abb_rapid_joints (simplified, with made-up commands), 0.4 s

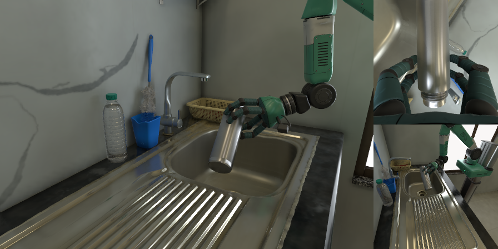R joints 5 48 140 -32 -76 -33, 573 86 931, 82 45 -36, 5 56 83, 58, tips 18 -41 147, 18 33 146, -18 32 146, -18 -39 146. Torso joints 801. Camera 306 794 1191, 48 -81 -33, -86 -51 0
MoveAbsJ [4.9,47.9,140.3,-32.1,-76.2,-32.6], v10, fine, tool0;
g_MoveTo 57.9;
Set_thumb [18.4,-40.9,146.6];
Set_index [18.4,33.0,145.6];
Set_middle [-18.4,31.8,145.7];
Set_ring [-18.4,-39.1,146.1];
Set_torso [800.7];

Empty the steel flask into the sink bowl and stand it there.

MoveAbsJ [5.8,57.3,138.4,-32.9,-86.3,-11.8], v100, fine, tool0;
g_MoveTo 43.0;
Set_thumb [18.4,-15.2,140.9];
Set_index [18.4,-8.4,128.1];
Set_middle [-18.4,-9.2,128.1];
Set_ring [-18.4,9.3,127.5];
